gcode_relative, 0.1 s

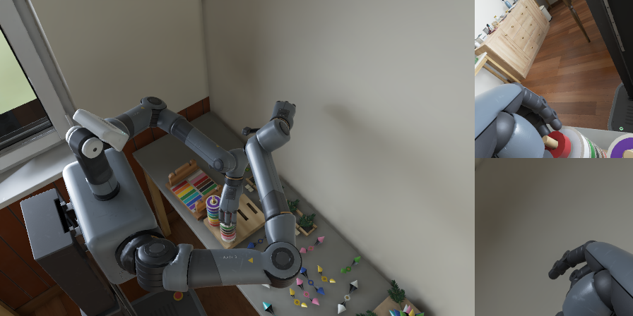R 630 79 517, 33 30 -90, 65 62 44, 48, tips 17 2 124, 27 90 125, 6 44 75, -13 40 66. L 393 24 200, 2 1 -100, 63 77 2, 39, tips 16 -19 124, 26 -74 125, 6 -74 125, -15 -74 121. Camera 68 -662 1479, 29 55 -78, 88 -48 -1

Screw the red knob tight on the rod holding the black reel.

T1 G91 G1 X0.0 Y-0.1 Z0.0 A0.0 B0.0 C0.0 S47.9
T2 G91 G1 X-0.1 Y0.5 Z-0.5 A0.1 B0.0 C12.5 S38.9
